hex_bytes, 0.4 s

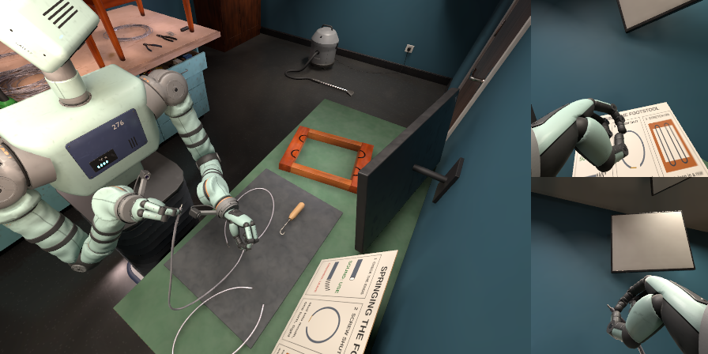R -162 424 269, 98 15 -11, 5 -80 -60, 0, tips 15 32 91, 16 43 92, 6 38 53. L -38 596 270, 23 54 -81, -75 63 21, 0, tips 12 -35 89, 20 -43 90, 5 -36 59. Base. Camera 834, 1 76 66, 100 -1 0

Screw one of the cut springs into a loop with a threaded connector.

800800800800800800FF6800800800800800800800800800800800800800800800FFF8008038107F180880D8007FF7C6800800800
